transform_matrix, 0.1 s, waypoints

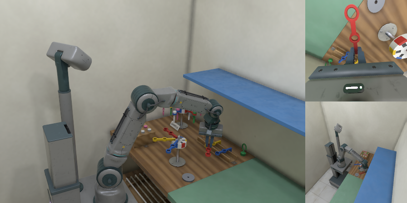R 571 -55 148, 12 13 -98, -77 64 0, 9. Base. Camera -286 -1035 934, 43 81 -40, 89 -46 3
matrix: -0.631 -0.767 0.117 0.571 -0.755 0.642 0.134 -0.055 -0.178 -0.004 -0.984 0.148; gripper: 0.009
base: 0.000 0.000 0.000

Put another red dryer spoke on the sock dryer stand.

matrix: -0.267 -0.963 0.041 0.508 -0.944 0.270 0.193 -0.019 -0.197 0.012 -0.980 0.181; gripper: 0.000
